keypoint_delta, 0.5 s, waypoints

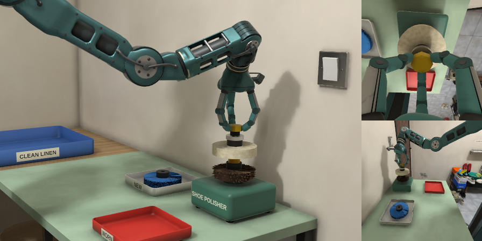R 147 244 1339, 0 100 0, 15 0 -99, 35, tips 0 -26 152, 23 13 151, -21 12 151. Base. Camera 479, 0 17 99, 100 -1 0

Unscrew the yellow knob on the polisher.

R499499501481500498520500502t500499500i502501500m498501500 B500500500
